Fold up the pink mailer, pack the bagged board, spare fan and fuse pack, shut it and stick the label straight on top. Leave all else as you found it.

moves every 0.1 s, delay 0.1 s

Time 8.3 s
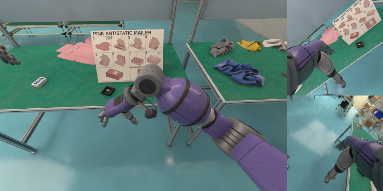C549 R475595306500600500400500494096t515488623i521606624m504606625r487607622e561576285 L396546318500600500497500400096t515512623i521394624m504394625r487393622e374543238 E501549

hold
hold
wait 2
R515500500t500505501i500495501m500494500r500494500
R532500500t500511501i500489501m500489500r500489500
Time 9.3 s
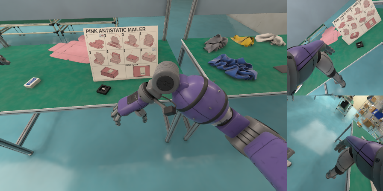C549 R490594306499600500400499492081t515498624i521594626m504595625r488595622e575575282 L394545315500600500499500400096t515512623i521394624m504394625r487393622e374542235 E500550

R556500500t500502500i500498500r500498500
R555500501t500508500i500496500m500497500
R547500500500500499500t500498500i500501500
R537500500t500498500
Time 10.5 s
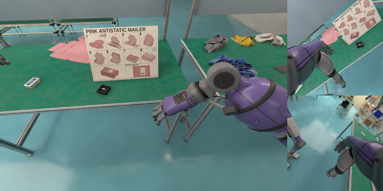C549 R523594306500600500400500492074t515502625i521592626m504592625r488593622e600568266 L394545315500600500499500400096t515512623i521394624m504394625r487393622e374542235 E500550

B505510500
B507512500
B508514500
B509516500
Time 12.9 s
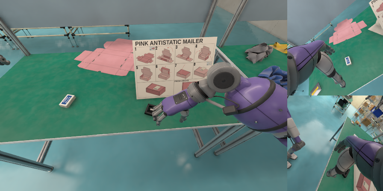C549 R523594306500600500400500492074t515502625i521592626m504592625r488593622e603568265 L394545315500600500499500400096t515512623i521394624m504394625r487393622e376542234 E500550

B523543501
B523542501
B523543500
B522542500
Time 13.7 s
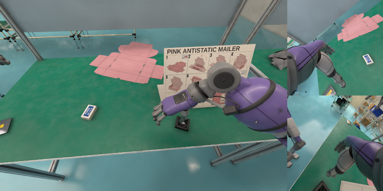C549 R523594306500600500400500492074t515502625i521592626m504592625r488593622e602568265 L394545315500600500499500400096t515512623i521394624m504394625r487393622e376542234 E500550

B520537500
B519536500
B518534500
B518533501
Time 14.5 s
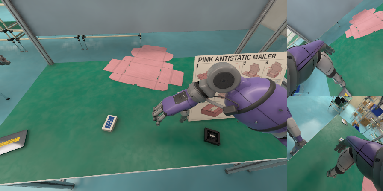C549 R523594306500600500400500492074t515502625i521592626m504592625r488593622e602568265 L394545315500600500499500400096t515512623i521394624m504394625r487393622e375542234 E500550

B513524501
B512522500
B510520500
B509518500
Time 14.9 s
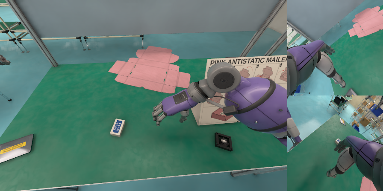C549 R523594306500600500400500492074t515502625i521592626m504592625r488593622e602568265 L394545315500600500499500400096t515512623i521394624m504394625r487393622e375542235 E500550

B508515501
B507512500
B505510500
B504508500
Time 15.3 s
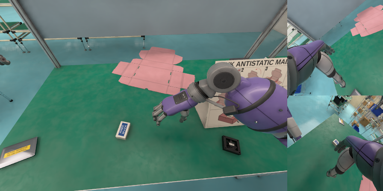C549 R523594306500600500400500492074t515502625i521592626m504592625r488593622e601568265 L394545315500600500499500400096t515512623i521394624m504394625r487393622e374542235 E500550

B503506500
hold
hold
hold
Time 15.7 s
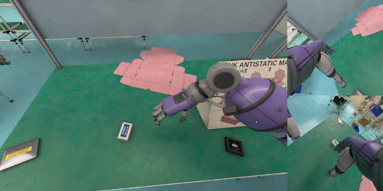C549 R523594306500600500400500492074t515502625i521592626m504592625r488593622e601568266 L394545315500600500499500400096t515512623i521394624m504394625r487393622e374542235 E500550

hold
hold
hold
hold
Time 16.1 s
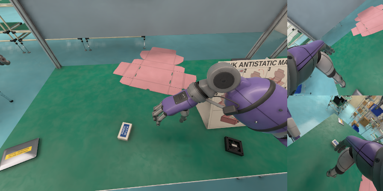C549 R523594306500600500400500492074t515502625i521592626m504592625r488593622e601568266 L394545315500600500499500400096t515512623i521394624m504394625r487393622e374542235 E500550

hold
R485500500500502500500
R469500500500505500500
R456500500500507500500
R449500500500508500500
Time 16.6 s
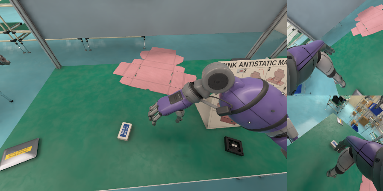C549 R518594306500600500400500495074t515502625i521592626m504592625r488593622e597570269 L394545315500600500499500400096t515512623i521394624m504394625r487393622e373542235 E500550

R448499500500508500500
R446500500500509500500
R447500500500509501500
R448500500501508501500
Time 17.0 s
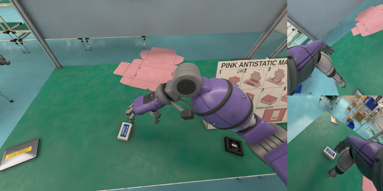C549 R497594306501600500400501507074t515502625i521592626m504592625r488593622e581575278 L394545315500600500499500400096t515512623i521394624m504394625r487393622e374542235 E500550

R455500500501507500500
R465500500500506500500
R481500500
R493500500
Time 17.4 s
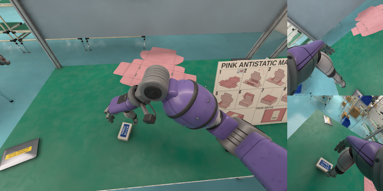C549 R478594306501600500401501517074t515502625i521592626m504592625r488593622e565578284 L394545315500600500499500400096t515512623i521394624m504394625r487393622e374542235 E500550

hold
hold
R501511500501501500500
R502523500
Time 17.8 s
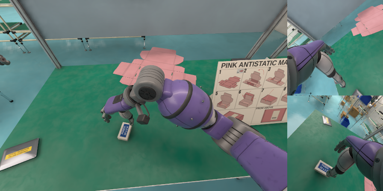C549 R476594306500600500402500518074t515502625i521592626m504592625r488593622e563578284 L394545315500600500499500400096t515512623i521394624m504394625r487393622e374542235 E500550

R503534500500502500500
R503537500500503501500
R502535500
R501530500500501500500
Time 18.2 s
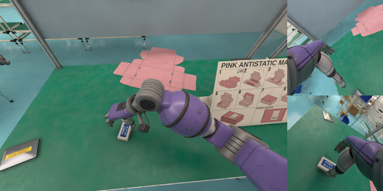C549 R477606306500600500402500521074t515502625i521592626m504592625r488593622e566582278 L394545315500600500499500400096t515512623i521394624m504394625r487393622e374542235 E500550

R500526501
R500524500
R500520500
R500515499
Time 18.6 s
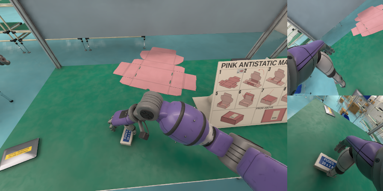C549 R477618306500600500402500522074t515502625i521592626m504592625r488593622e567586274 L394545315500600500499500400096t515512623i521394624m504394625r487393622e374542235 E500550

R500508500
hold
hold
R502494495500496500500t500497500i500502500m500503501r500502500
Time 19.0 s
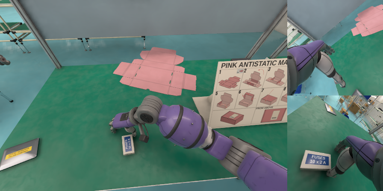C549 R477621306500600500402500522074t515502625i521592626m504592625r488593622e567587273 L394545315500600500499500400096t515512623i521394624m504394625r487393622e374542235 E500550

R504487488500491500500
R506485481500485500500m500502500
R508490477500481499500
R508497475500480500500
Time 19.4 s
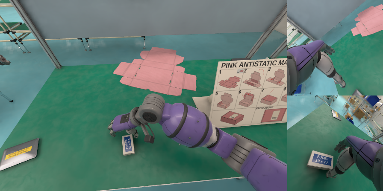C549 R479617301500600501400500507079t515499625i521593626m504594626r488594622e569585274 L394545315500600500499500400096t515512623i521394624m504394625r487393622e374542235 E500550

R507503476499481500500t500501500
R505510482499486500500
R503513490500492500500
R502509496500497500500
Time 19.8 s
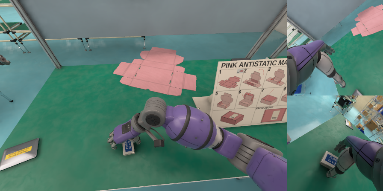C549 R481619292500600500401500483079t515500625i521593626m504594625r488594622e572584274 L394545315500600500499500400096t515512623i521394624m504394625r487393622e374542235 E500550

R501504499
hold
hold
Rt500501500i500498500m500497500r500497500
Rt500504500i500496500m500495500r500495500
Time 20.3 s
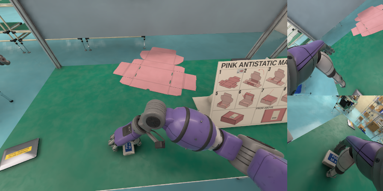C549 R482621292500600500402500482079t515500625i521593626m504594625r488594622e573584273 L394545315500600500499500400096t515512623i521394624m504394625r487393622e374542235 E500550

Ri500496500m500495500r500495500
Rt500504500i500496500m500495500r500495500
Rt500504500i500496500m500495500r500495500
Ri500496500m500495500r500495500
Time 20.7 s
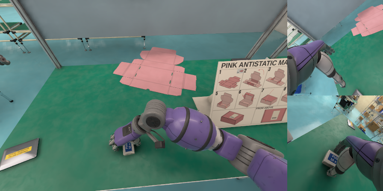C549 R482621292500600500402500482069t515504625i521588626m504588625r488588622e573584273 L394545315500600500499500400096t515512623i521394624m504394625r487393622e374542235 E500550

Rt500503500i500496500m500495500r500495500
Rt500503500i500496500m500495500r500495500
Rt500504500i500496500m500495500r500495500
Ri500496500m500495500r500495500
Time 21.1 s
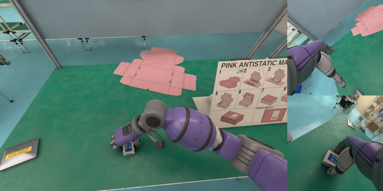C549 R482621292500600500402500482059t515508625i521583626m504582625r488582622e573584273 L394545315500600500499500400096t515512623i521394624m504394625r487393622e374542235 E500550

Rt500504500i500495500m500495500r500495500
Rt500504500i500495500m500495500r500495500
Rt500504500i500495500m500495500r500495500
Rt500504500i500495500m500495500r500495500
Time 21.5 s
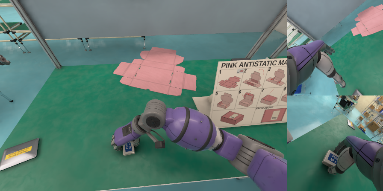C549 R482621292500600500402500482048t515513625i521577626m504575625r488575622e573584273 L394545315500600500499500400096t515512623i521394624m504394625r487393622e374542235 E500550

Rt500504500i500494500m500495500r500495500
Rt499500500i500494500m500495500r500495500
Ri500494500m500500499r500499500
Rt500504499i500498499m500499499r500499500
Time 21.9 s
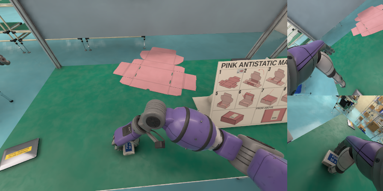C549 R482621292500600500402500482043t515513625i521571626m504571626r488570622e573584273 L394545315500600500499500400096t515512623i521394624m504394625r487393622e374542235 E500550

Rt501513498i500497499m500498499r500499500
Rt501519497i500494498m500495499r500498499
Rt501519497i500491498m500494499r500497499
Rt500519497i500489498m500493498
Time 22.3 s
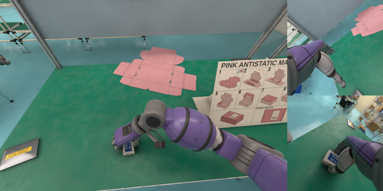C549 R482621292500600500402500482040t516516624i521571625m504571625r487571622e573584273 L394545315500600500499500400096t515512623i521394624m504394625r487393622e374542235 E500550

hold
hold
R500493500 L504517505500502500500
R500484500 L508535511499503501500
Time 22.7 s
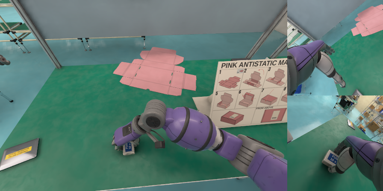C549 R482620292500600500402500482040t516515624i521570625m504570625r487570622e573584273 L394546316500600500499500400096t515512623i521394624m504394625r487393622e374542235 E500550

R500470500 L512551517499504501500
R504459501500501500500 L515556520499505502500
R523462502499505500500 L520558522499506502500
R543474504499510500500 L524553524499506502500e501500512
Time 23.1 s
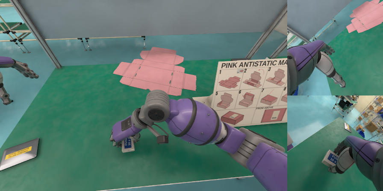C549 R483607292500600501401500483040t516515624i521570626m504570625r487570622e573581276 L399566322498600498493498400096t515512623i521394624m504394625r487393622e375548235 E500550

R555487504500513500500 L530546527499505501500e506512524
R555495504500514500500 L534536529500504501500e514526533
R556499504499514500500 L539527532500504500500e523536541
R561498505499515500500 L546521536500504501500
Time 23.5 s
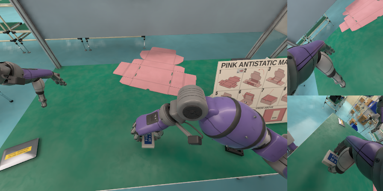C549 R504602293499600500400499502040t516515624i521570626m504570625r487570622e591575269 L412584333496600496486496401096t515512623i521394624m504394625r487393622e377552243 E500550

R563499505500516499500 L551516538500504501500
R564498505500516499500 L553512539500504501500
R564499505500516500500 L553512538500503501500
R565499506500516500500 L554512539500503501500
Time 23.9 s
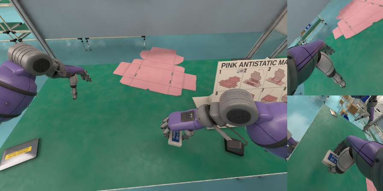C549 R530601295500600500403500524040t516515624i521570625m504570625r487570622e612561251 L432591348495600495480494402096t515512623i521394624m504394625r487393622e392565263 E500550

R559508505500515500500 L554512539500503501500
R550521504500512499500 L553512539500504501500
R532532503500508499500 L551512538500504501500
R514535501 L552512538500503501500
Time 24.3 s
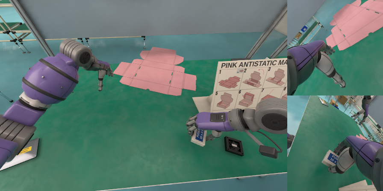C549 R553607297500600500409500542040t516515624i521570625m504570625r487570622e623538237 L454596364493600494476493403096t515512623i521394624m504394625r487393622e411569281 E500550

R503531500 L553512538500503501500
R500523500 L553513539500503501500
R500515500 L546511534500503501500
R500512499 L538509528500503500500
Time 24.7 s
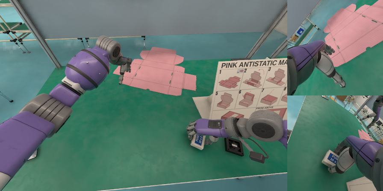C549 R555618297500600500410500544040t516515624i521570625m504570625r487570622e622542236 L476601379491599493471491405096t515512623i521394624m504394625r487393622e433565295 E500550

R500508500 L524506518
L510503508
L501502502
L499501501501500500500
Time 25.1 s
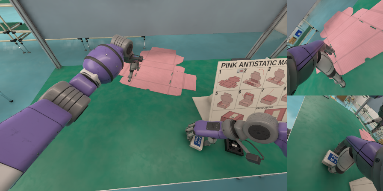C549 R555621297500600500410500544040t516515624i521570625m504570625r487570621e621545236 L484603386491599493469491405096t515512623i521394624m504394625r487393622e447559300 E500550

Rt499518497i499491498
Rt499509499i500496499m500497499r500499500
Rt500499500i501500500m500501500r500501500
Ri500501500
Rt500499500i500502500m500502500r500502500
Rt500499500i500502500m500502500r500503500
Rt500497500i500503500m500503500r500504500
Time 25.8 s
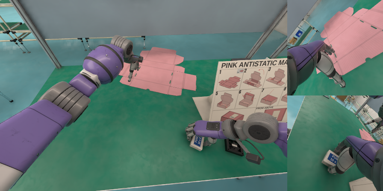C549 R555621297500600500410500544044t516513624i521572626m504572625r487571622e621545236 L484603386490599494469491405096t515512623i521394624m504394625r487393622e446559300 E500550

Rt500494500i500510500m500509500r500510500
Rt499496500i500509500m500509500r500509500
Rt499500500
Rt499503500
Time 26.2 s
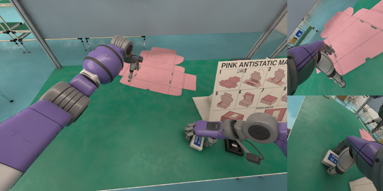C549 R555621297500600500410500544057t516508624i521580626m504580625r487580622e621545236 L484603386490599494469491405096t515512623i521394624m504394625r487393622e446559300 E500550

hold
hold
R500492500t500497500i500503500m500503500r500504500
R499483501500501500500t500491500i500509500m500509500r500509500
R495471506500505500500t500486500i500514500m500514500r500514500
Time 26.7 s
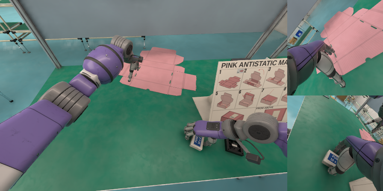C549 R555620297500600500410500544057t515511624i521583626m504583625r487583622e622544236 L484603386490599494469491405096t515512623i521394624m504394625r487393622e446559300 E500550

R488466512499510500500t500483500i500516500m500517500r500516500
R479475522499518499500t500485498i500512499m500516500r500515500
R472489530499525498500i500508498
R469497535499529498500
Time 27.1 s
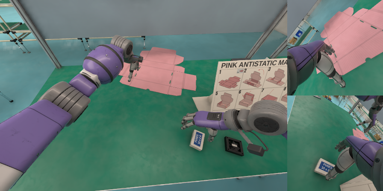C549 R550608302501600499417501556096t515491624i521602625m504602625r487602622e621544239 L484603386490599494469491405096t515512623i521394624m504394625r487393622e446559300 E500550

R469497536499529498500
R469497536499529498500
R469498538499530497500
R474499543499529497500e450533543
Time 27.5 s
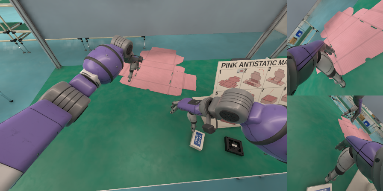C549 R538607316503600496446505584096t515488623i521601626m504607625r487606622e608568251 L484603386490599494469491405096t515512623i521394624m504394625r487393622e446559300 E500550

R478500549499528497500e449522544
R487501555500527497500e452512542
R493503560500526498500e455504540
R499503562500523498500
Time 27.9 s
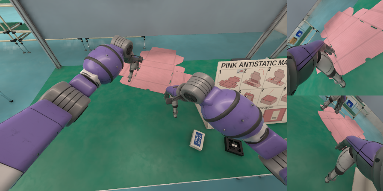C549 R529607336504600493485508599096t515488623i521601626m504607625r487606622e587578269 L484603386490599494469491405096t515512623i521394624m504394625r487393622e446559300 E500550

R501503564499522498500 L500501500
R501504563499522498500 L500512501
R501506559500521498500 L500523502
R501517540501514498500 L500529503
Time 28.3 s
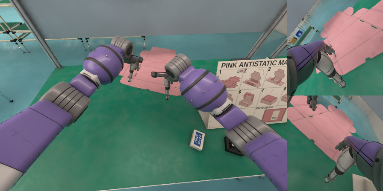C549 R530607362503599490518510598096t515488623i521601626m504607625r487606622e570574285 L484605386490599494469491405096t515512623i521394624m504394625r487393622e447559300 E500550

R501526518501506498500 L501528502
R501528504 L501524501
R500522500501500500500 L500519500
R500515500 L500513501
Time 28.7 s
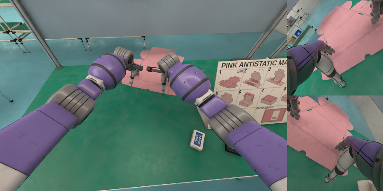C549 R530615372504599489531509595096t515488623i521601626m504607625r487606622e560572290 L484616387491599494469491405096t515512623i521394624m504394625r487393622e451561299 E500550

R500511500 L499511500
R500506500500500500500 L500506500
hold
hold
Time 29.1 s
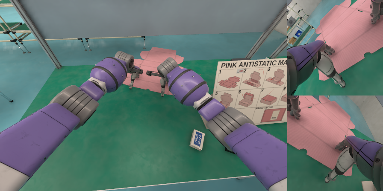C549 R530619373504599491531508595096t515488623i521601626m503606625r487606622e560574289 L485619388491599495469492405096t515512623i521394624m504395625r487393622e452561299 E500550

Rm501500501 Lm500498500
hold
Ri500505498 Lm501497501
hold
R501505500 Lm501496501
Rm502500500
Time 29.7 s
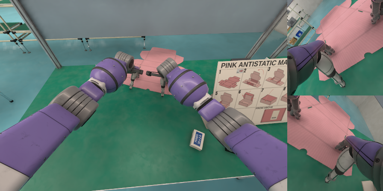C549 R530619373504600491531507595096t515488623i521602625m503606625r487606622e560574289 L485619388491599496469493405096t515512623i521394624m504395626r487393622e452562299 E500550

hold
Lm501495500
Ri500504499
Lm501494499
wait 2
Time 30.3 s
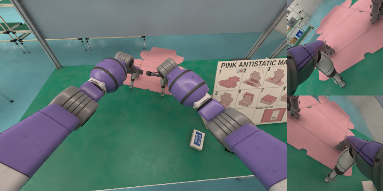C549 R530619373504600491531507595096t515488623i521605624m504606625r487606622e560574289 L485619388491599496469493405096t515512623i521394624m504395626r487393622e452562299 E500550

Rm501501501 Lm500494499
Lm500494499
hold
Lm500494500
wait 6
Lm501496500
hold
Rm501502500 Lm501497500
hold
hold
Lm500498499
hold
hold
hold
Lm500499501
hold
hold
R495505495498497500500 L493505491498497500500m500499501
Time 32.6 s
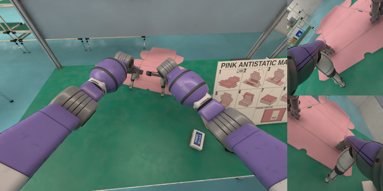C549 R530619373504600491531507595096t515488623i521606624m504606625r487606622e560574289 L485619388491599496469493405096t515512623i521394624m504392625r487393622e452562299 E500550

R490505490498495500500 L486505483498495500500m501500501
R483504487498493501500m502501500e502504496 L479504476498493500500m500503501
R479504486498492501500m502497501e501503497 L476504474497493500500m500507502
R477504486498492501500m502495501 L474504473497492501500m499507501e467516483
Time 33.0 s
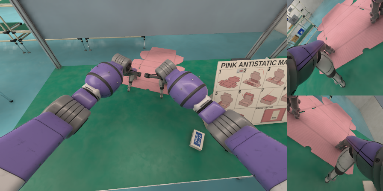C549 R527620370505600492526507596096t515488623i521606624m503612624r487606622e560575288 L480620382492600496474494404096t515512623i521394624m505387624r487393622e443568295 E500550

R477503485498491500500m501495501 L473504473497492501500m499508501
R477503485498491500500m502493501 L474504471497491501500m499508501
R478503484498491501500 L475504471497491500500m499507502
R479503483498492501500m502493502 L478504470498492500500m500506502
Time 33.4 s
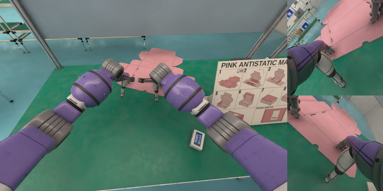C549 R518619364506599492515507599096t515488623i521606624m504610624r487606622e560577286 L470619372492600495485493401096t515512623i521394624m504392625r487393622e430575287 E500550

R481503481498492500500m501494502 L479504469498493500500
R481503479498492500500m501494502 L480504467497492500500m500505501
R482504479498492500500 L481504467497492500500
R483504478498492500500 L482505466497492501500
